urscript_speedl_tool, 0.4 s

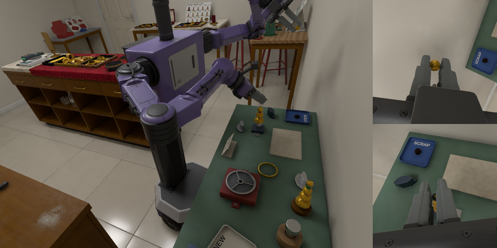R 250 419 701, 75 66 2, 3 0 -100, 11. L 370 180 778, 57 62 -55, -63 75 19, 16. Base. Camera 578, -7 58 81, 99 13 0

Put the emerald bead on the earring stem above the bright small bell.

speedl(in_tool([-0.010, 0.000, 0.010, 0.00, 0.00, 0.00]), a=5) # right
rq_move(231) # right
speedl(in_tool([0.000, 0.000, 0.000, 0.00, 0.00, 0.00]), a=5) # left
rq_move(222) # left
set_base([0.000, 0.000, 0.000])
